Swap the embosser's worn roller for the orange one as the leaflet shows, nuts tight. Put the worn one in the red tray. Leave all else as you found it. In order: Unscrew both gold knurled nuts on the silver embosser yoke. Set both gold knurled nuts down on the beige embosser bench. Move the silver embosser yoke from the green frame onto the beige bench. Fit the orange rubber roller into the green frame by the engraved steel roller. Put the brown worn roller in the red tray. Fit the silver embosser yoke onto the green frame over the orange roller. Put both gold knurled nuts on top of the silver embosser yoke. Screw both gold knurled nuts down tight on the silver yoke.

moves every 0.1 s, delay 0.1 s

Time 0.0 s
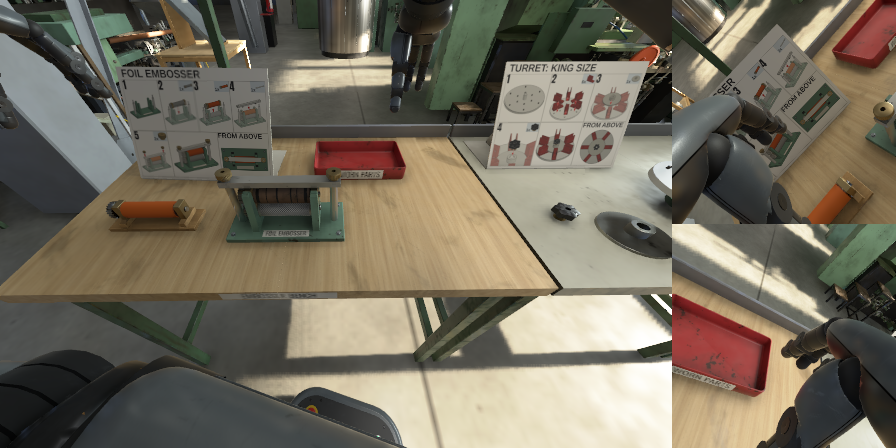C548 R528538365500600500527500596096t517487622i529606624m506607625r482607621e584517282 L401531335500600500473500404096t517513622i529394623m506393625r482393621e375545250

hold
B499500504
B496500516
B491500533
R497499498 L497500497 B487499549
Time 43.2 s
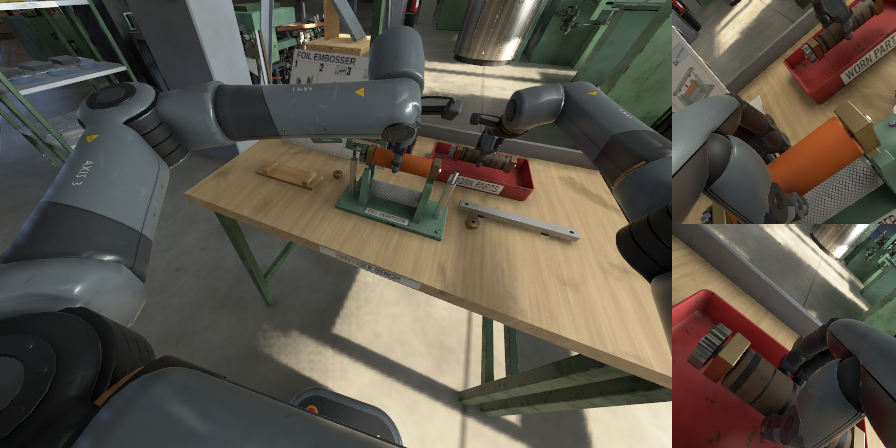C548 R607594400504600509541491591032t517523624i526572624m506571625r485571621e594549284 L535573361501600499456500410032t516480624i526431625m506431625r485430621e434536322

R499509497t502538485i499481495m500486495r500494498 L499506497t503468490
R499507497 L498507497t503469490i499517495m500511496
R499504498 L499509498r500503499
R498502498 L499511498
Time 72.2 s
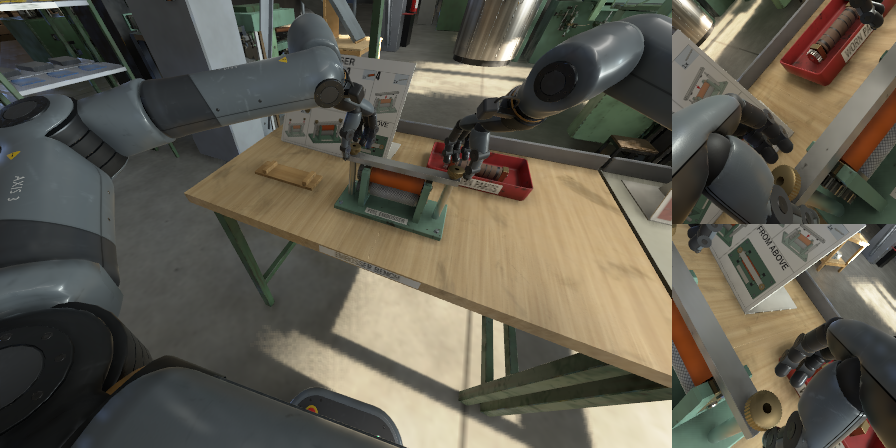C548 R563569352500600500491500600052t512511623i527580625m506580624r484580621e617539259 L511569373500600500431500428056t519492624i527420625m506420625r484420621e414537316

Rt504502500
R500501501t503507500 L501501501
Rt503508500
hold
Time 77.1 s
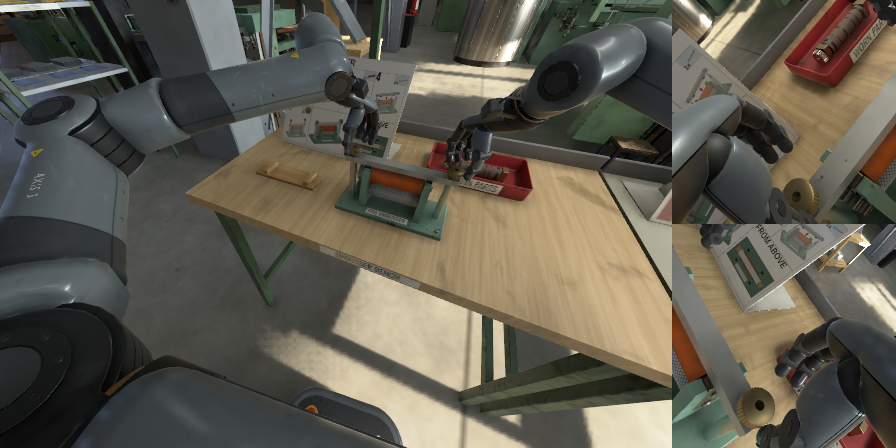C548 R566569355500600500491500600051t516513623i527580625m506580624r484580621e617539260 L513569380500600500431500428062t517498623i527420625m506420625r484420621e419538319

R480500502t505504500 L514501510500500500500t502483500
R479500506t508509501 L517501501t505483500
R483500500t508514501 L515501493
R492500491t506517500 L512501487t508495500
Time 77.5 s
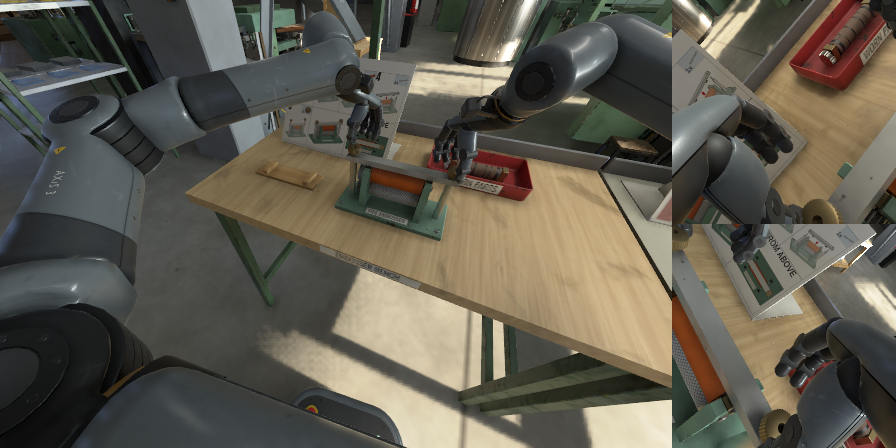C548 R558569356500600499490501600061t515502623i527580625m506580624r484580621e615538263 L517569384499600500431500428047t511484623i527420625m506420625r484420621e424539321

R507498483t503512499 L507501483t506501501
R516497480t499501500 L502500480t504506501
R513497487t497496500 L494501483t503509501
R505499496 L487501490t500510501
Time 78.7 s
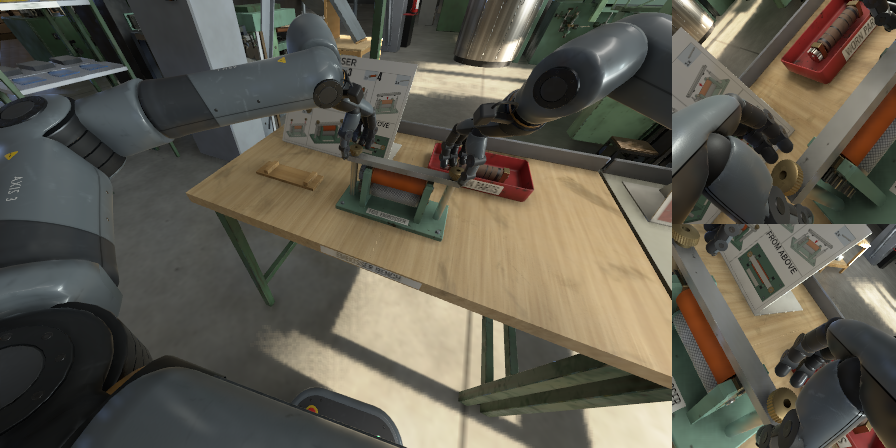C548 R561569349500600500491500600050t517514623i527580625m506580624r484580621e619538257 L511569372500600500431500427053t516490624i527420625m506420625r484420621e414537315

hold
hold
R500500499500492500500t500503500i500497500m500498500r500497500 L500499500500484500500t500497500i500503500m500503500r500503500
R500500499500485500500t500509500i499492500m500492500r501491500 L501500500500468500500t500492500i499508500m500508500r501509500
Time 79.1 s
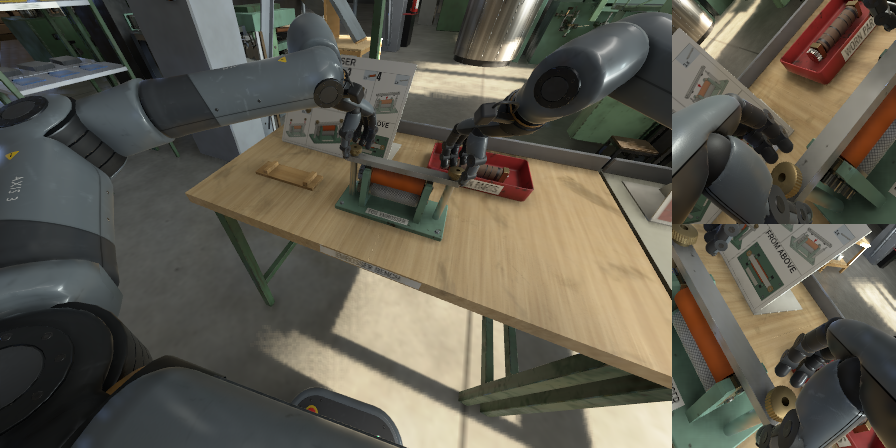C548 R561569349500600500491500600050t517514623i527580625m506580624r484580621e618538256 L511569372500600500431500427050t517487624i527420625m506420625r484420621e414537315

R501500500500489500500t500512500i499488500m500488500r501488500 L502500500500462500500t500488500i499512500m500512500r501512500
Rt500511500i499488500m500488500r501488500 L501500500500464500500t500489500i499512500m500512500r501513499
R500500500500499500500t500510500i499494500m500490500r501494500 L500500500501477500500t500490500i499507500m500507500r501506499
R499500500t500502500i499494500m500498500r501494500 L499500500501491501500t500497500i500505500m500500499r500505500
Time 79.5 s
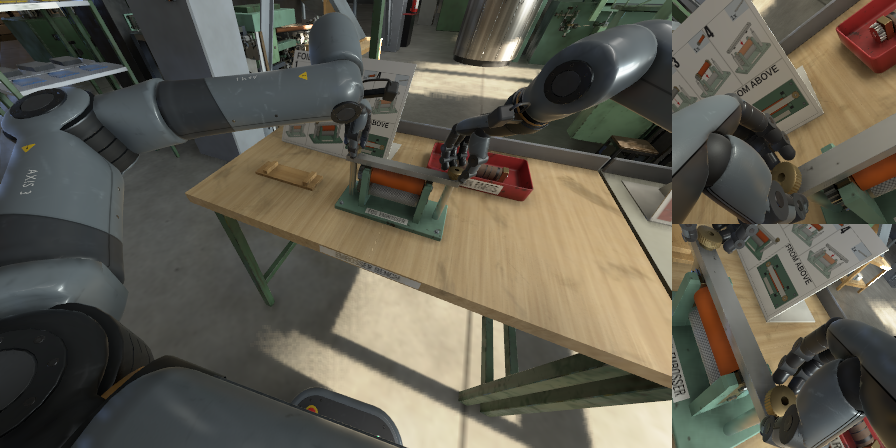C548 R561569349500600500477500597029t517524623i526569625m506569624r485569621e619539256 L511569373500600500474500403030t517477624i526431625m506430625r485431621e419536318

Rt500509498i499493498m500497499r500496500 Lt500501500i500501500m500502499r500504500
Rt502522492i499486495m500494497 Lt501489497i499508498m500506498r500504500
Rt504533487i499481493m500490496 Lt503475492i499515495m500511497r500503500
R499500499500501500500t503526491i499486495m500492497 L499500499500501500500t504466486i498520492m500513496
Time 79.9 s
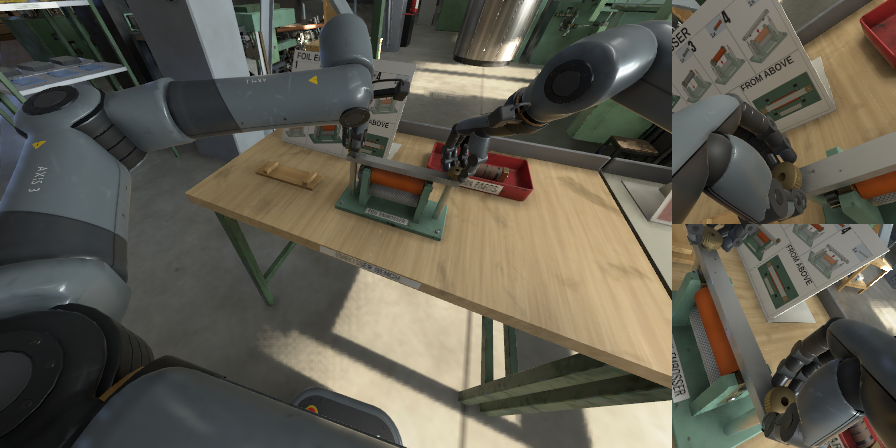C548 R561569349500600500476500597024t517526623i525565625m506568625r486563621e619540256 L511569373500600501482500402025t517474624i525434625m506430625r486437621e421535318

R500499500500505500500i499485496m500490497r500497500 L499500499500505500500
R500499501500511500500t503523493i499486496 L498500500500511500500t504468487i498520493m500514496r500502500
R500499501500521500500t503522493m500490497 L498499500499521500500m500515495e488500494
R500500501500529500500 L498499500499529500500t503470487
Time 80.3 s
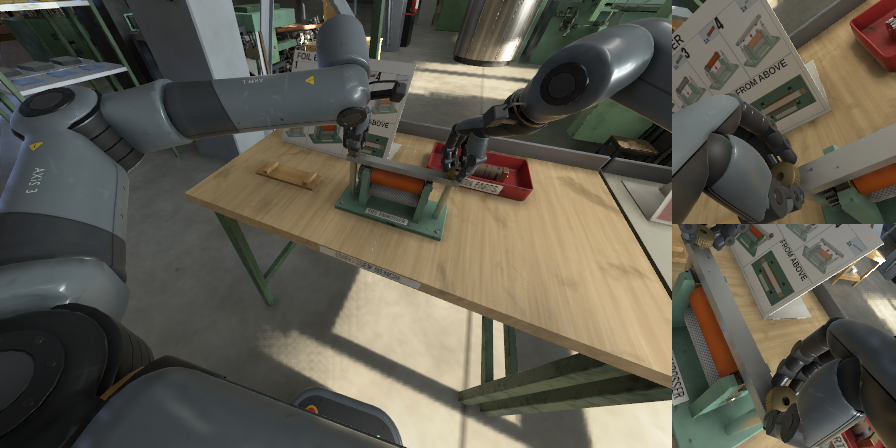C548 R561569349500600500484500599023t517527623i525565625m506568625r486561621e618539256 L512569372500600501474501404021t517471623i525436624m506431625r486439621e419536318

R500500501500533500500t503521493i499487496m500491497 L497500500500533499500t503472489i499518494m500514495
R500499500500535499500 L497500501500536499500t502474490i499516494m500513495
R500499500500536499500t503519494i499488496 L498500501500537500500t502476492i499515495m500512496
R500499501500536500500t503520494 L498500501500536500500t501478492i499514495
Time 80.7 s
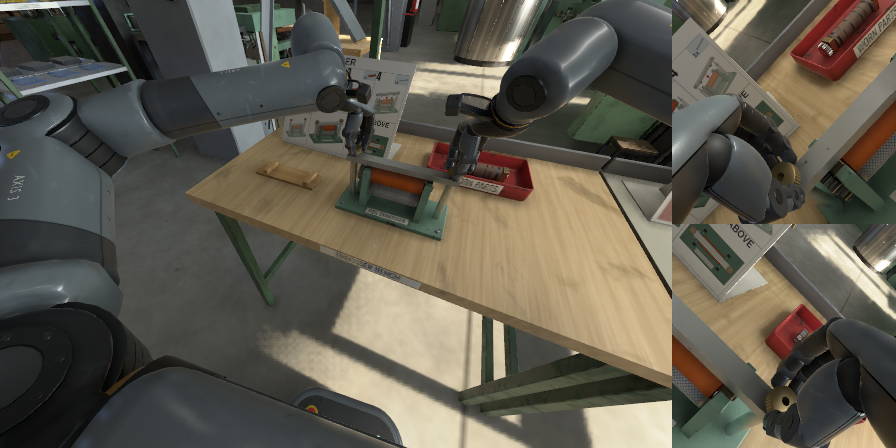C548 R561569349500600500530500595023t517527623i525565625m506568625r486560621e615534261 L511569372500600500433500426021t517471623i525436624m506431625r486440621e414537315

R501499500500536500500t503523493i499486496m500490497 L499499501500536499500t501478493e504504503
R501499500500536499500t504525491i499485495m500489496 L499500501500537499500t501479493i499513496m500511497
R500499499500536499500t506527491i499484495m500488496e476487521 L499500501500537500500t500479493m500510497
R501499499500536500500t507526491i499485495e474479517 L500500501500537500500i499512496
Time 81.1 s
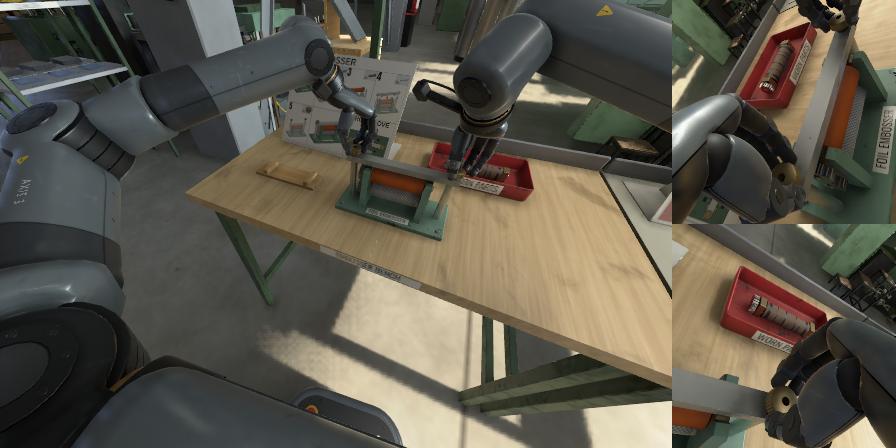C548 R562569350500600500574500567023t514527623i525565625m506568625r486560621e607531270 L511569372500600500404500471021t518472623i525436624m506432625r486440621e416540317

R501499499500536500500e472476515 L500500500500537499500
R501499498500536500500t509525492e470477514 L500500500500537499500
R501499498499534500500t510524492i499487495e470480512 L500500500500535500500t496479493i499512496
R501499497499532500500t511523493i499487496m500488496e471483511 L501500500500533500500t495477492i499513496
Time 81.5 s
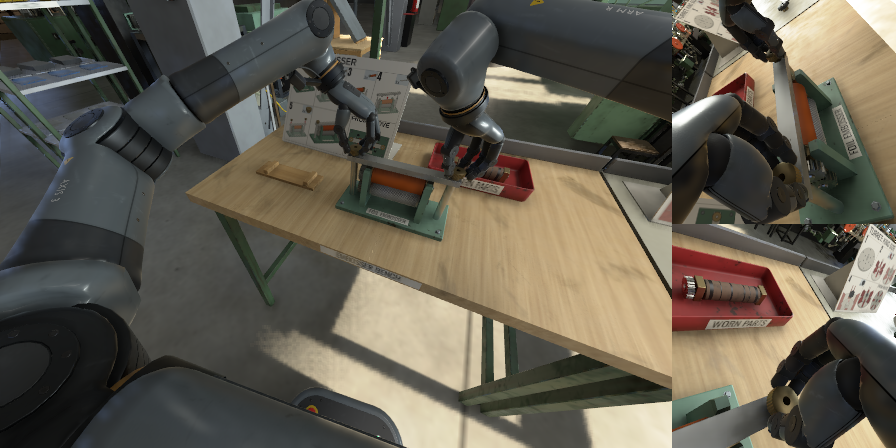C548 R562569350500600501598500521023t512528623i525564625m506569625r486560621e595521277 L511569372500600500403500523020t521471623i525436624m506433625r486440621e426543321

R500499496499525501500t507521493i499489496e478488507 L501500500500526500500
R500499494499517501500t502521493i499489496m500490496e486492504 L501500500501518499500t492477491i499514495m500510496
R499499493499509501500t499520493i499488496m500487496r500498500e493495501 L503499501501509500500t497479492
hold
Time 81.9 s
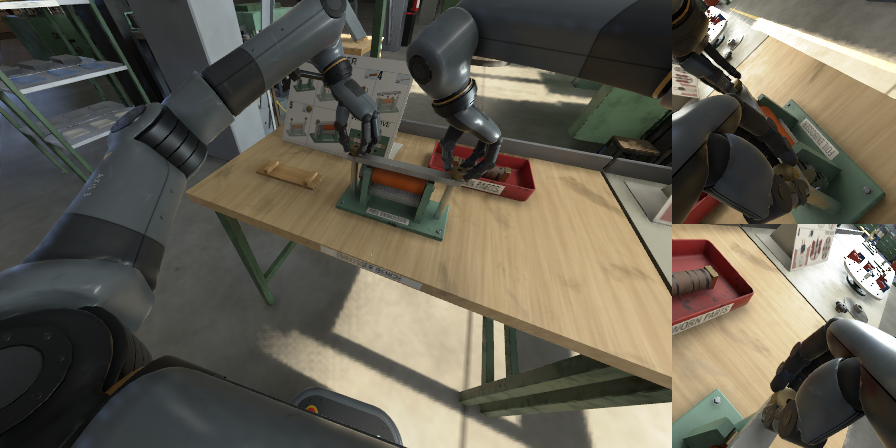C548 R563569351501600501599500484018t520531622i525560624m506570626r486560621e586516280 L510569372500600499418501557017t523469622i525438624m506432625r486440621e437543324

Lt496482493i499511496
hold
Rt500515495i499493497m500490497 Lt496486496i499509497m500507498
R499498492t500505499i500498499m500497499 Lt498495499i500503499m500502499
Rt500499500i500501500m500501500r500501500 L503498500t500501500i500499500m500499500r500499500
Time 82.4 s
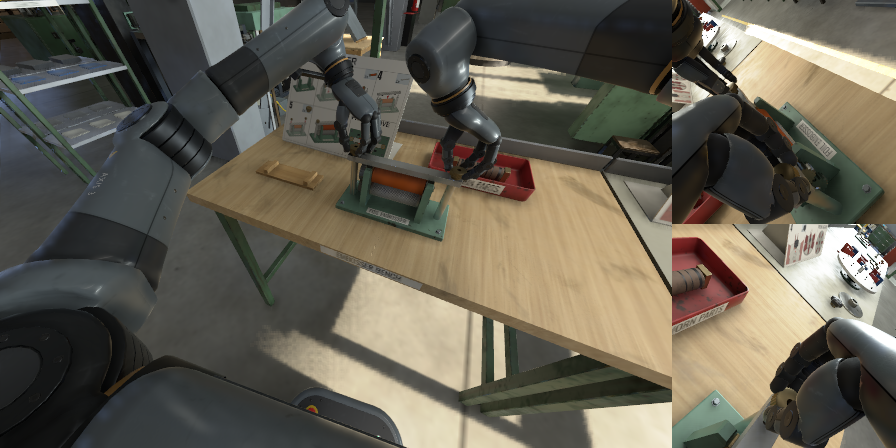C548 R563569351501600501598499482018t519531623i525560624m506570626r486559621e585515280 L510569372499600499419500559016t525468622i525438624m506433625r486440621e439542324

Rt500499500i500501500r500502500e499495498 Lt499501500i500499500m500498500r500498500
R498498493t500499500i500501500m500502500r500503500 L502498500t499501500i500499500m500498500r500497500
Rt498500499i500500499m500503500r500503500 Lt498501500i500498500m500497500r500497500
Rt498497499i500505499m500506499r499507500 L501498500t496505500i501493500m500495500r499493500
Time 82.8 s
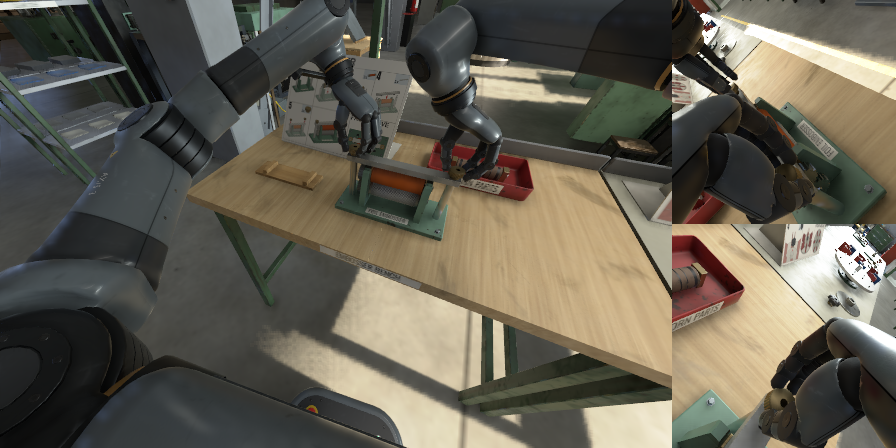C548 R562568350501600501598499481026t520526624i525565625m506571626r486560621e584514280 L510569372500600500419500559022t527472623i525436624m506431625r486439621e439542325

R498500499t497490499i501513499m500509499r499513500 L501496500t492513500i501485500m500490500r499489500
R498497499t496482500i502521500m500513499r498519500e497495499 L499491500t489521500i502482500m500486500r499483500
R499490499500498501500t497479500i502522500m500515500r498522500e495489496 L496482500500497500500t490526499i502481500m500483500r498479500
R500482498500497500500t499486501i501514501r498517499e495483491 L492473501500491500500t496515500m500488500r498482500
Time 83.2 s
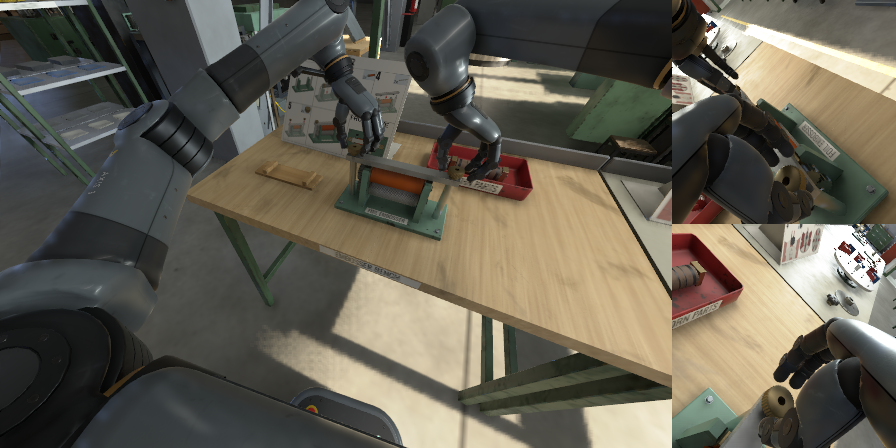C548 R562568350500600500598500481045t518517623i526577624m506581625r485573622e583513280 L510567372500600500420500559044t521483623i526423624m506421625r485427621e439542325

R505476494500491500500m500505500e501477482 L482468501500481500500t499506501m500494500r499489500
R511471489500482500500i500500501e509470470 L471466502500470500500t501499501
R517470481500472500500i500499500e523471458 L465466502500464500500
R522472476500466501500e536481450 L466469502500463500500
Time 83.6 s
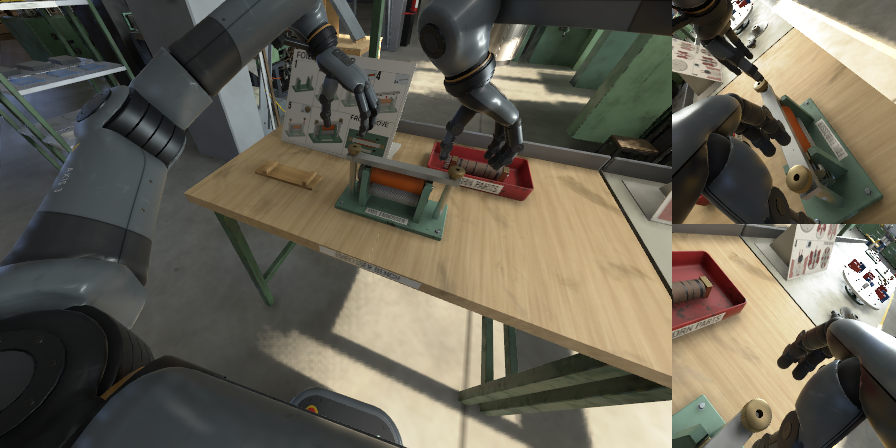C548 R564558348500600500600500495071t516503624i528591625m506591625r484589621e584504272 L503555373499600500406500535071t516498624i527411624m506410625r484410621e429537321

R525475475500464501500 L474477502500471500500
R524477478500466500500 L484485502500480500500
R518483484500474500500 L493493502500490500500
R511489490499483500500
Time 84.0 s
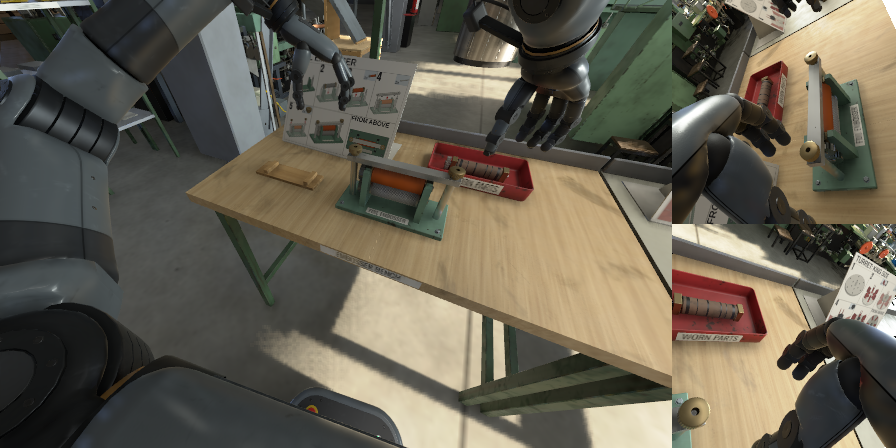C548 R574547338500600501589500545071t517503624i527590625m506590625r484590621e600499251 L491544375500600500400500492070t517497624i527411624m506410625r484410621e415532315

R505494496499492500500
R500498500 L499500501
R499500501500500500500
hold
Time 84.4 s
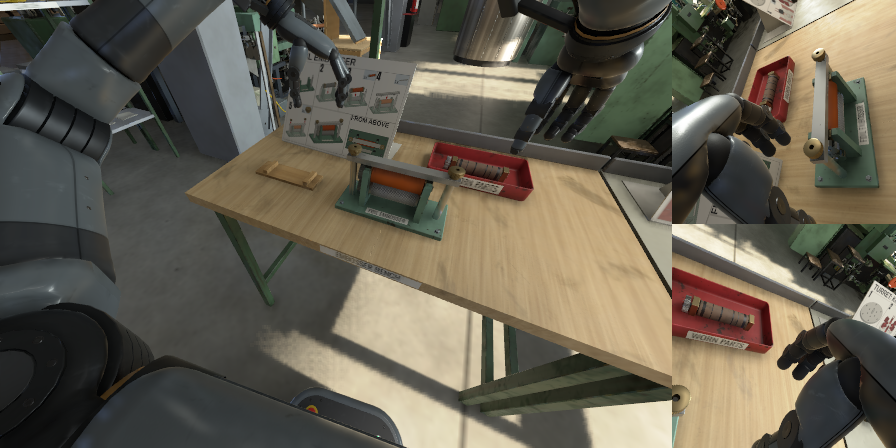C548 R577544335500600500581500559071t517503624i527590625m506590625r484590621e605501245 L490544375500600500401500489070t517497624i527411624m506410625r484410621e414532314

hold
hold
R501500499
L501501500
hold
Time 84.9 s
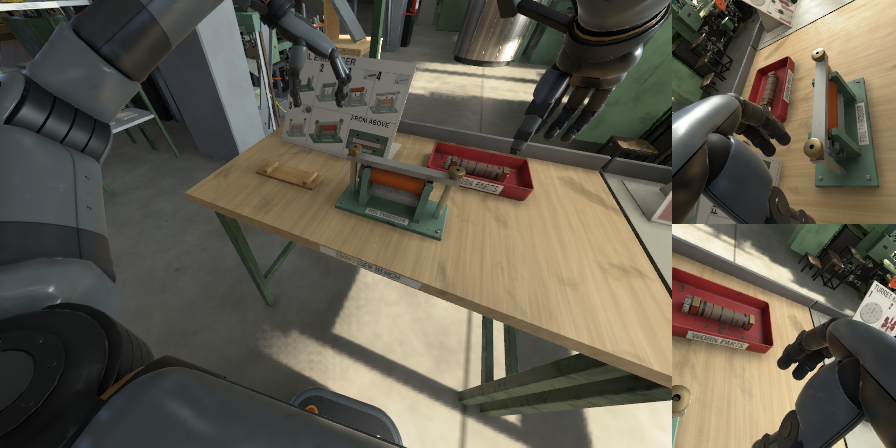C548 R577544335500600500581500559071t517503624i527590625m506590625r484590621e605501245 L490544375500600500401500490070t517497624i527411624m506410625r484410621e414532314

hold
R500500500
hold
hold
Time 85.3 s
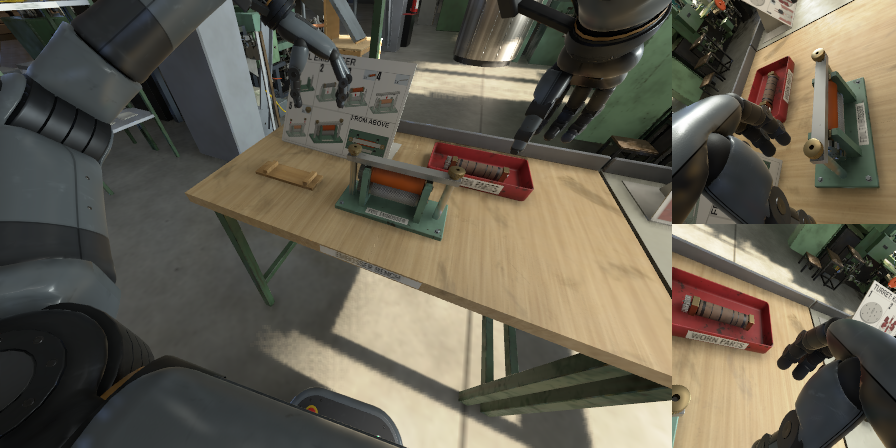C548 R577544335500600500581500559071t517503624i527590625m506590625r484590621e605501245 L491544375500600500401500490070t517497624i527411624m506410625r484410621e414532314

hold
hold
hold
hold
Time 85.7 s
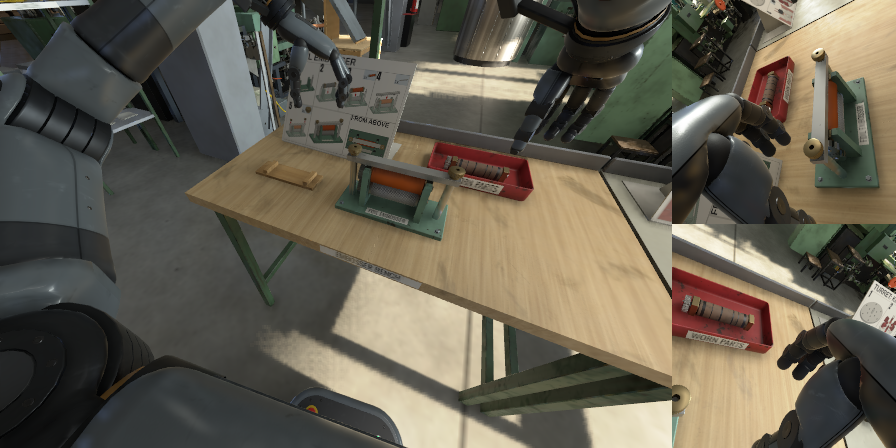C548 R577544335500600500581500559071t517503624i527590625m506590625r484590621e605501245 L491544375500600500401500490070t517497624i527411624m506410625r484410621e414532314

done
